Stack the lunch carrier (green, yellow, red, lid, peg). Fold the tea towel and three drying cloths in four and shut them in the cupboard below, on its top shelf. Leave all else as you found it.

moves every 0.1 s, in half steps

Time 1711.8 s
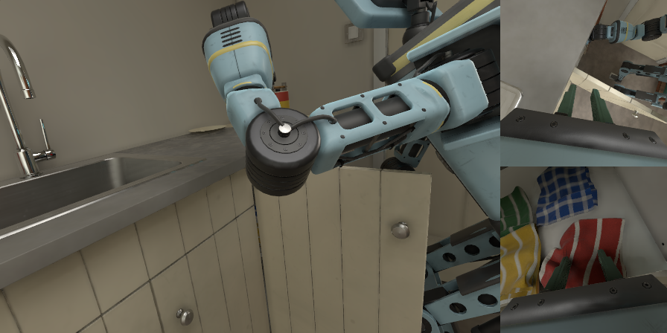C515 R520631512442573536559507581052e628585483 L505515416518588543593500462028e507520338

R505512493498478499500
R506512492496480498500
R504510491497480497500
R504510491497478497500
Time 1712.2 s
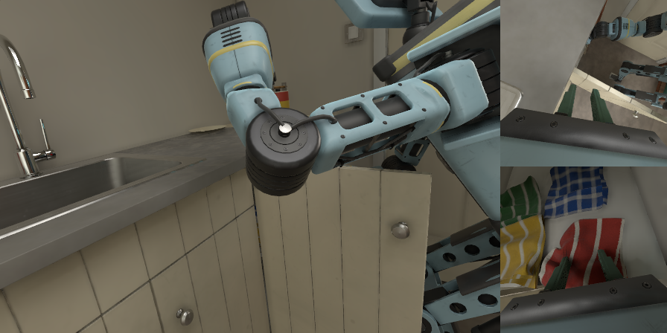C515 R521631511438573527546506589052e631585488 L505515416518588543593500462028e507520338

R504510491496478498500
R503510493498484499500
R502510494498492499500
hold
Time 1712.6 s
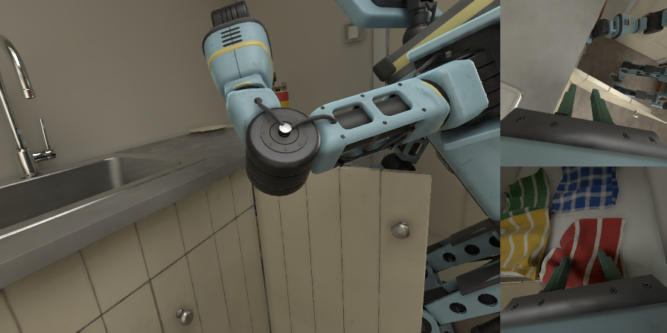C515 R521631510435573521536506593052e633584492 L505515416518588543593500462028e507520338

hold
R501504498498500499500
R502504496
R502498496
R502488496
R501478498498498499500
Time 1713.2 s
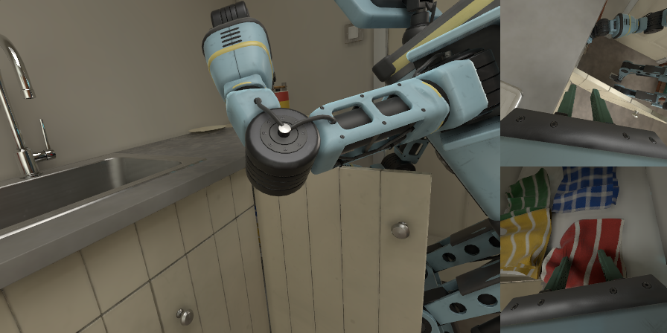C515 R521629510435573520536507593052e634584492 L505515416518588543593500462028e507520338

R500472500
R503472499500500500500
R508472492503502499500
R519472482504504500500
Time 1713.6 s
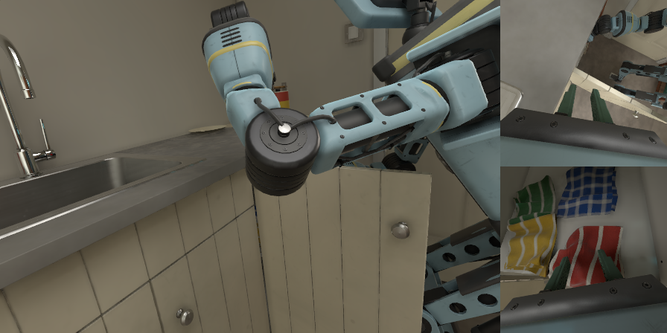C515 R522623509436574520536506593052e635584493 L505515416518588543593500462028e507520338

R527470472506506501500
R534472467509506499500
R534476467513504499506
R530486469517496496500
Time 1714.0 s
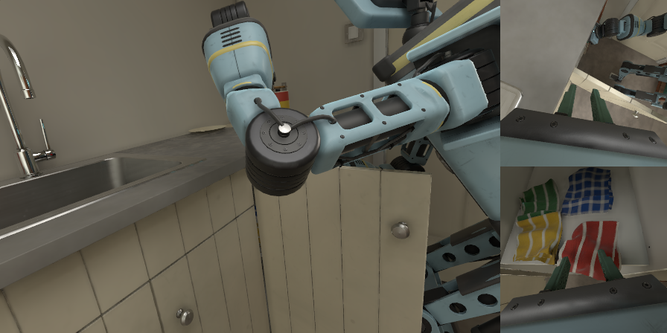C515 R529617503437572528540500592057e641587487 L505515416518588543593500462028e507520338

R526498474520490493507
R523506482523486492500
R522510483525482491507
R522512483525482491500
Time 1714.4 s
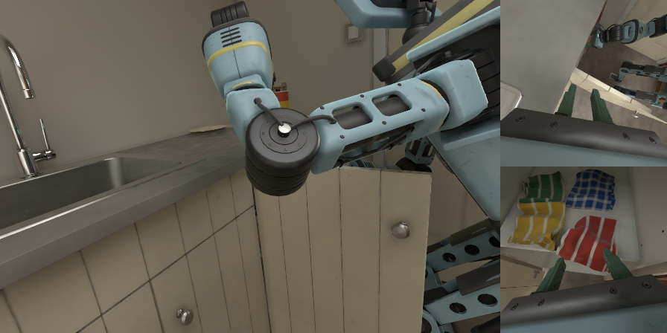C515 R534618498437570534530482594071e645588487 L505515416518588543593500462028e507520338

R520512483525482491506
R520510483526482489500e513498514
R520510483526482489506
R520510484525482491500
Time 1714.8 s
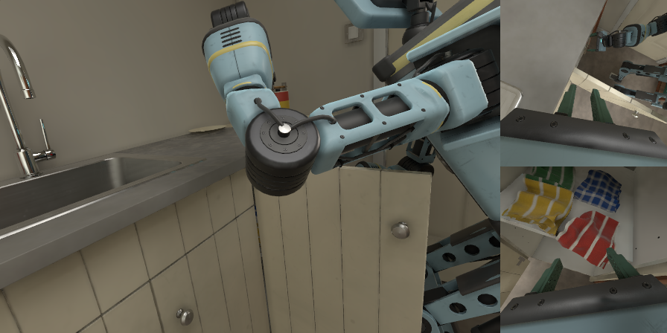C515 R539620494437568539515462591083e648587490 L505515416518588543593500462028e507520338

R520512484526482489507
R518512484526482489500
R516512487524482491500
R510514496524482491500
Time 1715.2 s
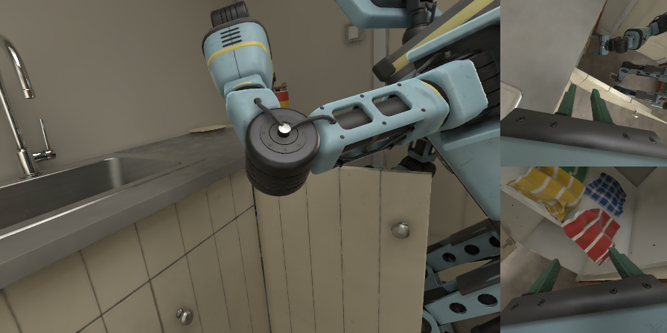C515 R542622491437565543501446584090e651587491 L505515416518588543593500462028e507520338

R501516503525482491503
R497516507527482492500
R497516507525482491500
R494518508525482493500
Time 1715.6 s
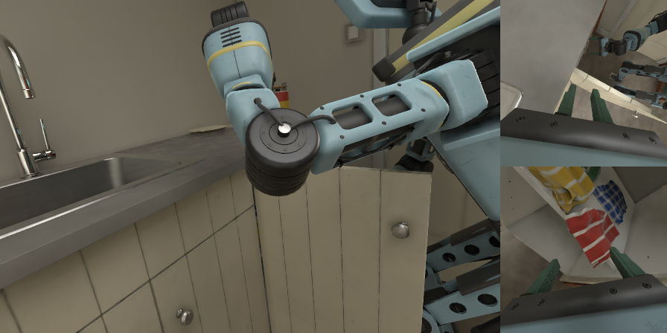C515 R543626492435560547485429569093e650586494 L505515416518588543593500462028e507520338

R494518508525484493503
R494516508525484491500
R494516508525482491500
R494518508525482491500e490492519
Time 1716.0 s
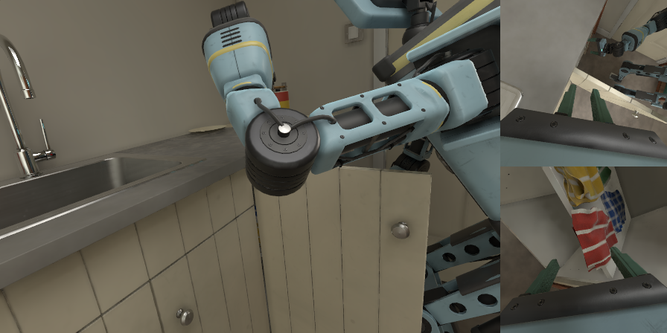C515 R541630494432554549472419551096e649585496 L505515416518588543593500462028e507520338

R496518509525482493504
R496516509525484493500
R496512505520486493500
R497508503513490495500
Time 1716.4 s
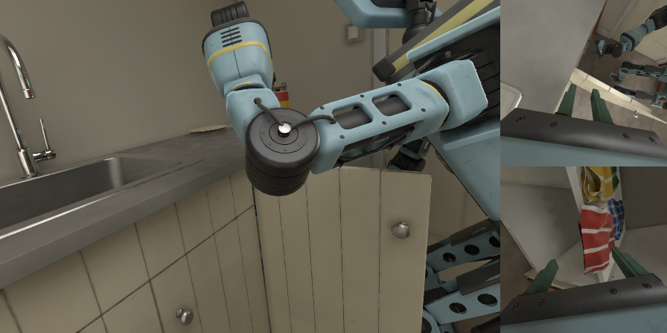C515 R540633496429549550463413534100e647584499 L505515416518588543593500462028e507520338

R498504504507494499500
hold
R500502500
hold
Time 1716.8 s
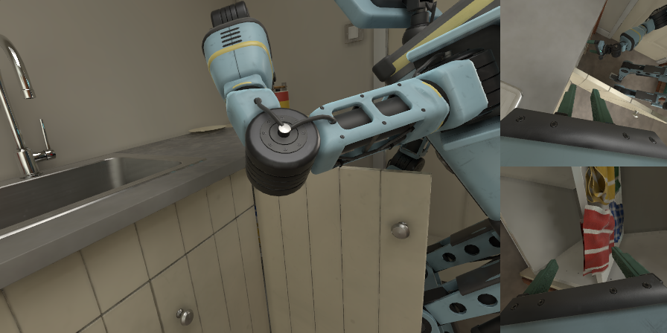C515 R540634496428548550461412528100e647584500 L505515416518588543593500462028e507520338

hold
R496500500
R490500504501500498504
R478502510
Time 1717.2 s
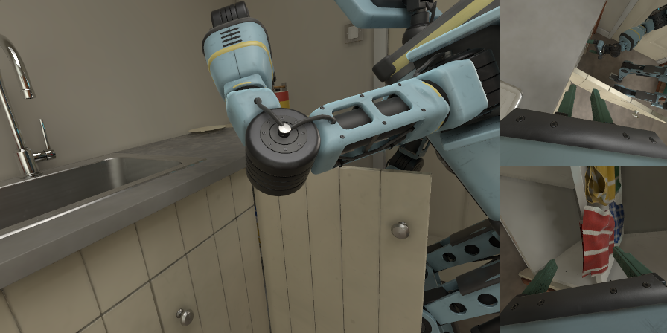C515 R538634497428548550461412528104e646584500 L505515416518588543593500462028e507520338

R470504515500500500504
R462504518
R458504521
R463502521
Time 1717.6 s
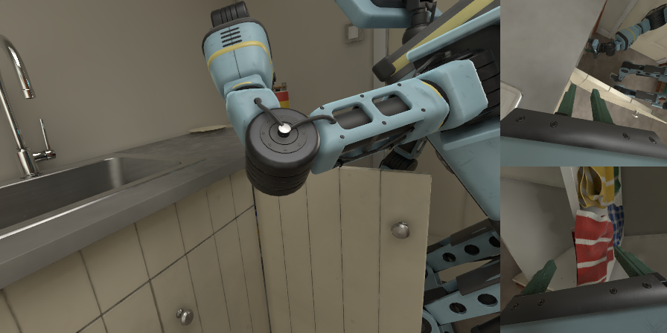C515 R530635501428548550461412528108e639583499 L505515416518588543593500462028e507520338

R470500520
R473500517
R472500519
R476500516
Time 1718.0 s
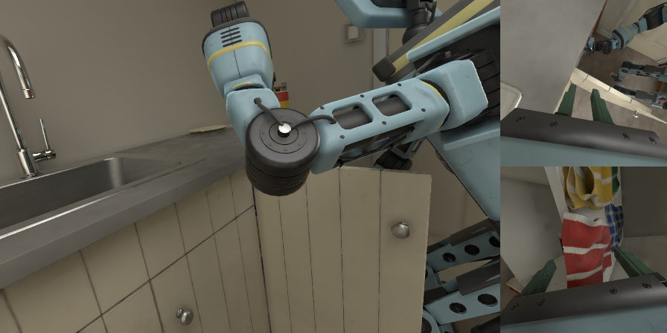C515 R524635505428548550461412528108e633582499 L505515416518588543593500462028e507520338

R479498513
R485498509
R491500505
R497500503
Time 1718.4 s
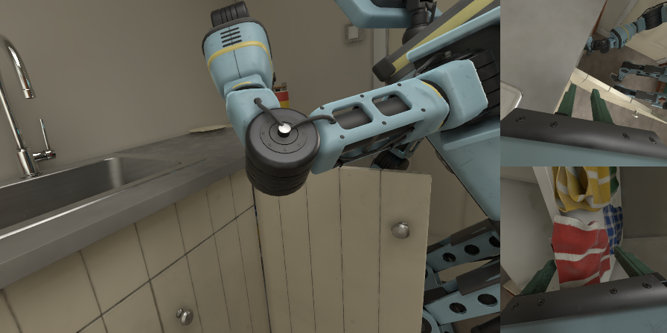C515 R521635507428548550461412528108e630581499 L505515416518588543593500462028e507520338

hold
hold
hold
R500498500e498496506
R502494501e499496508
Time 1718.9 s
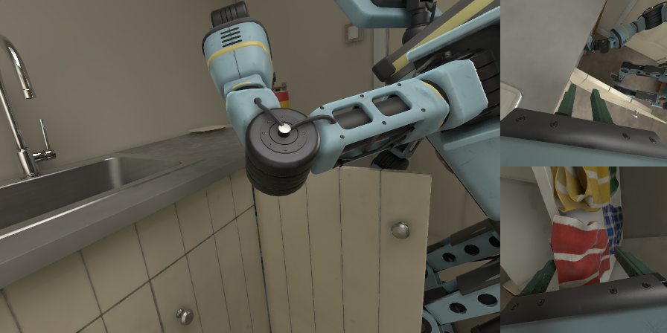C515 R521634507428548550461412528108e630581499 L505515416518588543593500462028e507520338

R502490501
R501490498
R501490498
R503490497
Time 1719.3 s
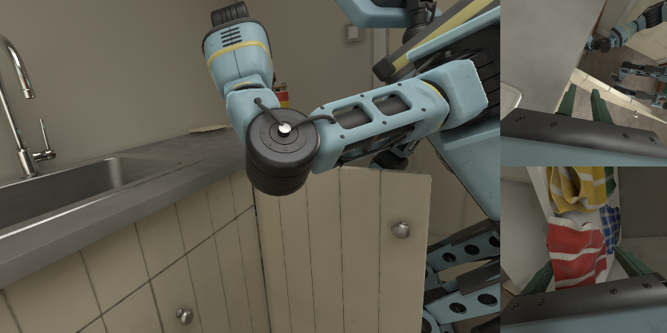C515 R521632507428548550461412528108e631580500 L505515416518588543593500462028e507520338

R507492494
R507492494
R507494494
R507494494
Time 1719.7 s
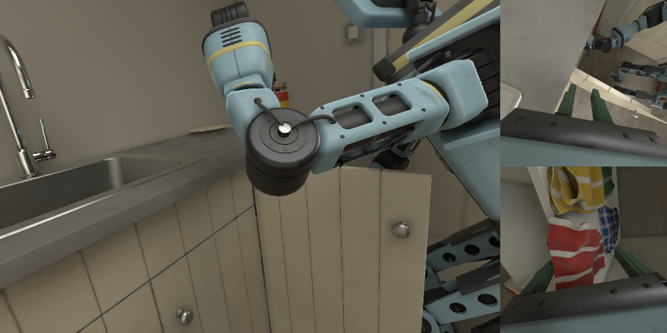C515 R523630505428548550461412528108e632581501 L505515416518588543593500462028e507520338

R506492496
R505492498
R503490497
R501490498
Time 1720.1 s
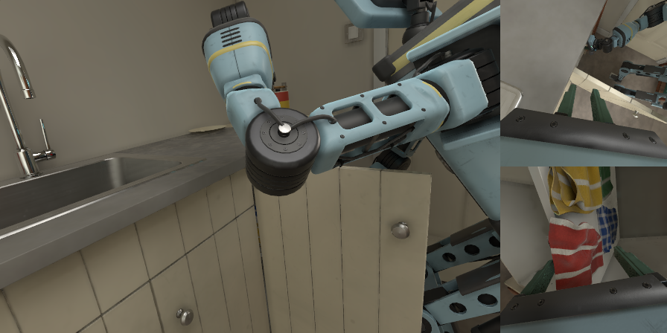C515 R524628505428548550461412528108e634581501 L505515416518588543593500462028e507520338

R501488498
R501488498
R503490499
R502490501
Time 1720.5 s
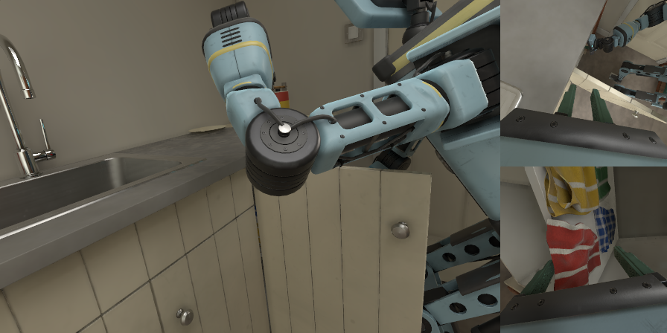C515 R524626504428548550461412528108e634581502 L505515416518588543593500462028e507520338

R500488500
R499488502
R499488502
hold
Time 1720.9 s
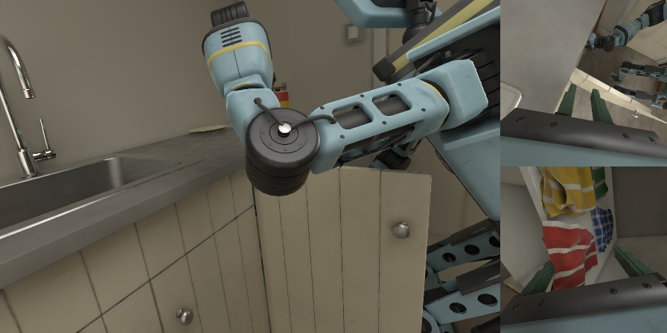C515 R524624504428548550461412528108e635580503 L505515416518588543593500462028e507520338

hold
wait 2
R497500501
R494498504
R493498506502502501500
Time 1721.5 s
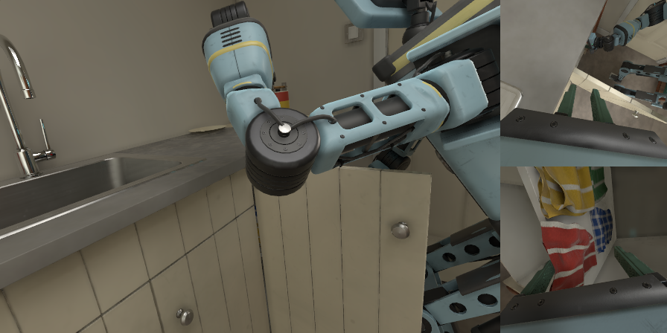C515 R524623505428548550461412528108e634580503 L505515416518588543593500462028e507520338

R493498506
R493498506
R493498506
R493500506502500501500
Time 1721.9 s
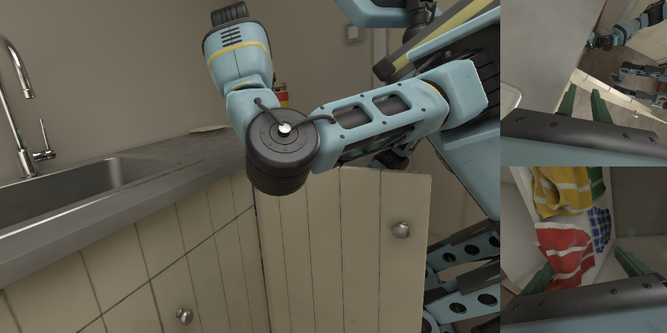C515 R522623506428548551461412528108e633580503 L505515416518588543593500462028e507520338

R493500506
R500500500500500500500
hold
hold
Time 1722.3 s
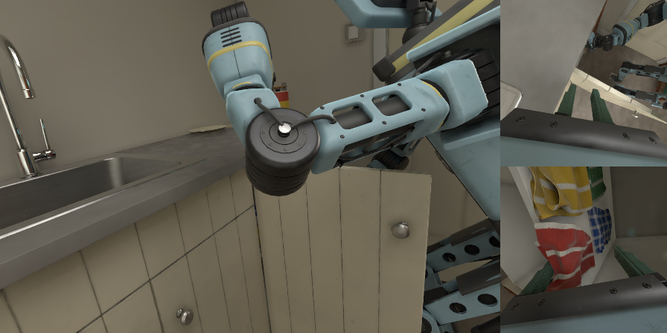C515 R522623506428548551461412528108e633580503 L504515416518588543593500462028e507520338

hold
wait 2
R503498499501500503500
R505496498501500503490
R506502496
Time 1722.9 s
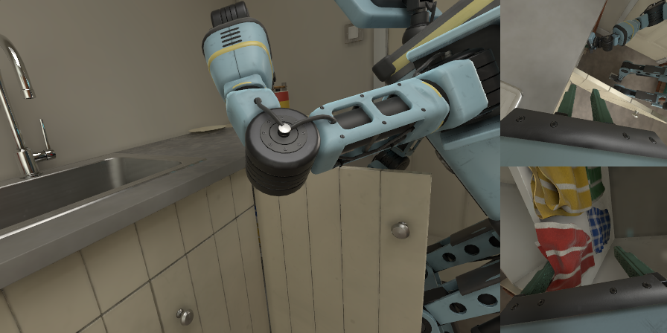C515 R523622506428547551462412527106e634580503 L505515416518588543593500462028e507520338

R504506495502500501482
R504510495
R503510497500500500490
R503510497
